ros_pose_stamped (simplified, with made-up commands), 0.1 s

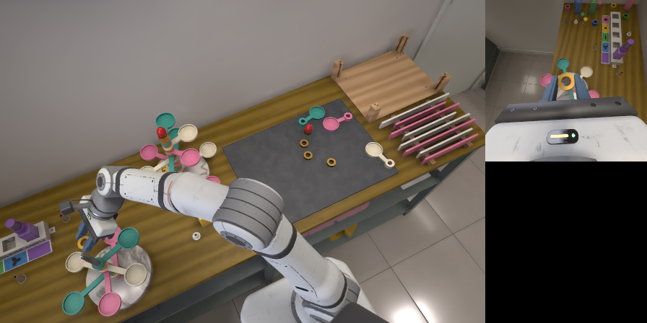R 441 505 352, -14 69 -71, 98 20 0, 31. Base. Camera 33 199 1193, 46 -17 -87, -42 -91 -5
pose: {position: {x: 0.4410, y: 0.5046, z: 0.3524}, orientation: {x: -0.585, y: -0.716, z: -0.243, w: 0.293}}
gripper: {position: 0.0312}
base: {forward: 0.0000, left: 0.0000, turn_left: 0.000}

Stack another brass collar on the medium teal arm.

pose: {position: {x: 0.4383, y: 0.5314, z: 0.3388}, orientation: {x: -0.584, y: -0.716, z: -0.245, w: 0.294}}
gripper: {position: 0.0272}
